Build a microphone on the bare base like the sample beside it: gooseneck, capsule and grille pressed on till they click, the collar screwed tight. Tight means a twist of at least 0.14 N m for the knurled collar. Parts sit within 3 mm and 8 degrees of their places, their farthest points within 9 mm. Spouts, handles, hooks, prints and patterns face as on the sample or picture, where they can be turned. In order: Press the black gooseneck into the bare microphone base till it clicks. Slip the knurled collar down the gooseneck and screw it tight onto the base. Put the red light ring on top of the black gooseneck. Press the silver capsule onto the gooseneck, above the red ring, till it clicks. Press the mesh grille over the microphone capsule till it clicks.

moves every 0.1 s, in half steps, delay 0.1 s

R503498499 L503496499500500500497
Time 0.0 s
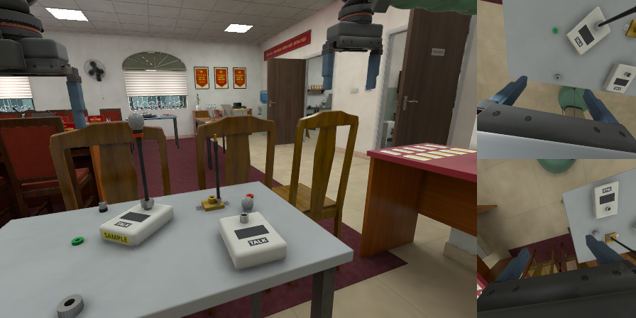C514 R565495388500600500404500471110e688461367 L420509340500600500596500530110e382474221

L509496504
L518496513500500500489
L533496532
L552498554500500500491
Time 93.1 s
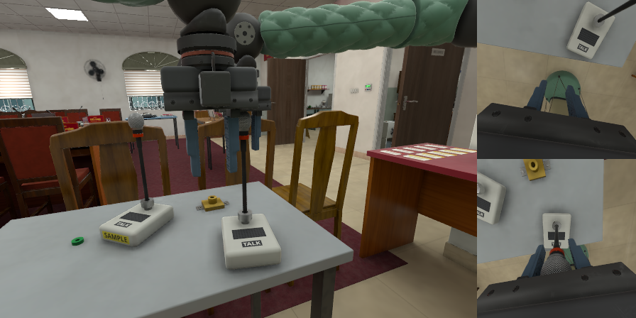C514 R503526370499600500593500537040e628461381 L492523323500600500596500530038e392455249

hold
hold
hold
hold
R503534499
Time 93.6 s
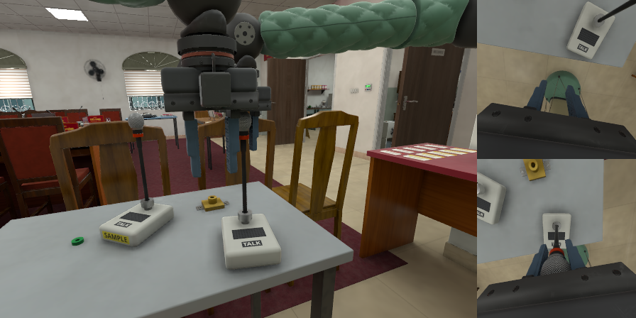C514 R503526371500600500593500537035e628461381 L492524324500600500596500529038e392455250

R503526499
R503518499
R504510497e495504502
R504502497
R502498496
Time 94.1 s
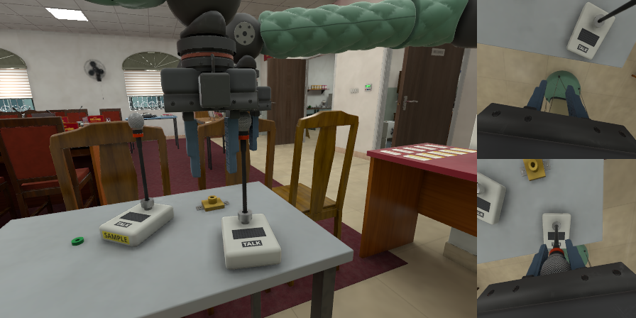C514 R503526371500600500593500537035e628461381 L492524324500600500596500530038e392455250

R501496498
hold
hold
hold
hold
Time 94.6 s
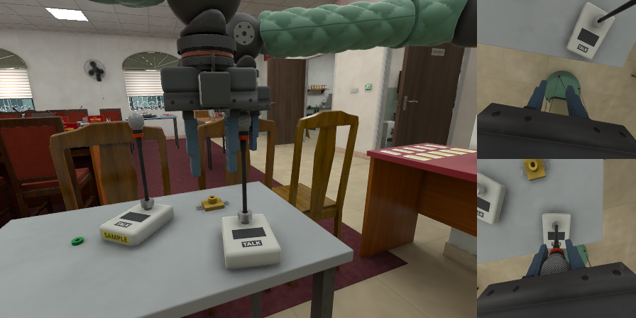C514 R503526371500600500593500537035e628460381 L492523324500600500596500530038e392455249

hold
R503494499
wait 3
R501496498500500500520
hold
hold
R504494497
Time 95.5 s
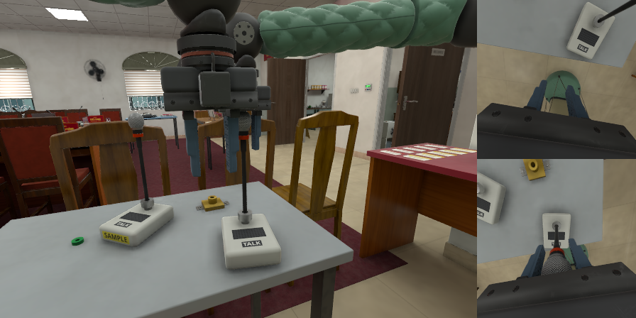C514 R503526371500600500593500537055e628460381 L492523324500600500596500530038e392455249

R504486497
R503472499
R503448499e495488496
R503430499e495476491
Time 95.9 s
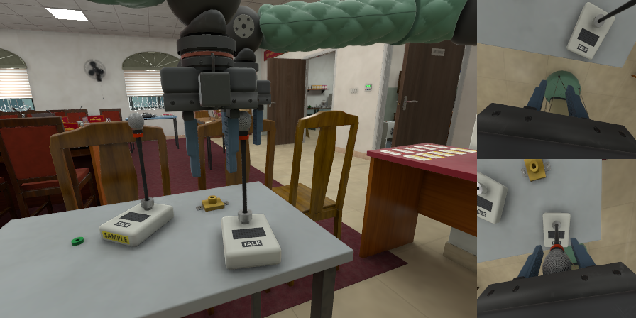C514 R503521370500600500593500537055e628458380 L492524324500600500596500530038e392455249

R503416499e493470488
R504412497e495470487
R507410495e498470486
R516414490e506472487
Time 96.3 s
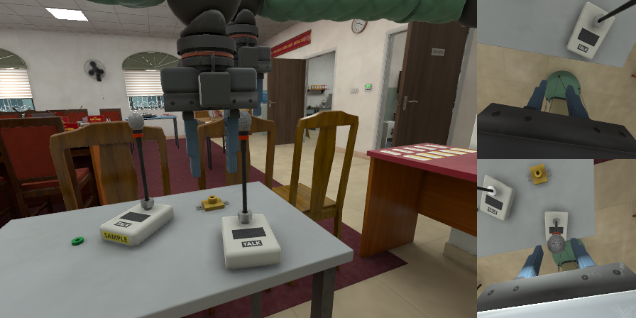C514 R503505370500600500593500537055e629452377 L492524324500600500596500530038e392455249

R543430476e529478490
R568448462e554484490
R580466454e563490490
R574476458e557496492
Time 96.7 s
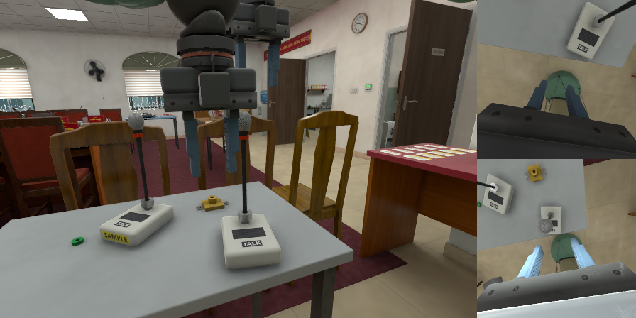C514 R514492364500600500593500537055e640444373 L492523324500600500596500529038e392455250

R555484469e542500496
R534490481e522504500
R514496489e505506503
hold
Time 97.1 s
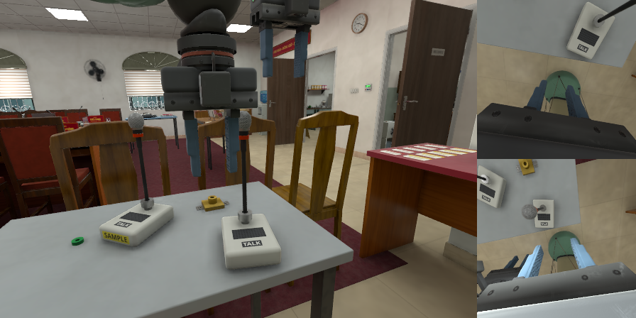C514 R522490359500600500593500537055e647443372 L492524324500600500596500530038e392455249

hold
hold
hold
hold
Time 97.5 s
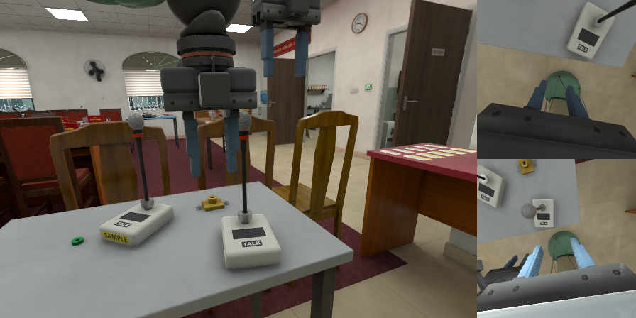C514 R522490359500600500593500537055e647443372 L492524324500600500596500530038e392455249

hold
hold
hold
hold
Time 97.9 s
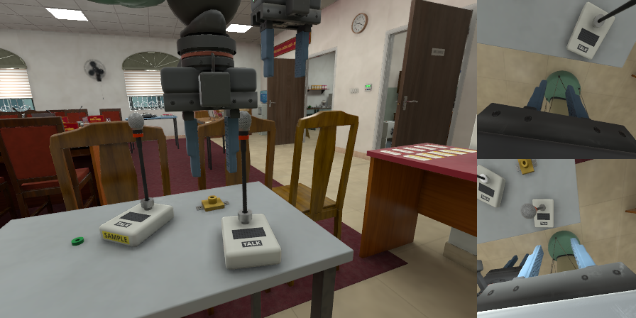C514 R522490359500600500593500537055e647443372 L492524324500600500596500529038e392455249

hold
hold
hold
hold
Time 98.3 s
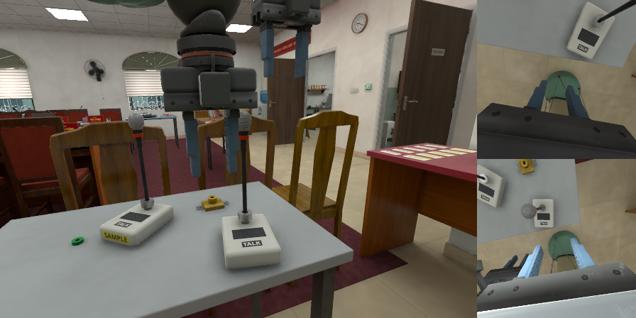C514 R522490359500600500593500537055e647443372 L492524324500600500596500530038e392455249

done
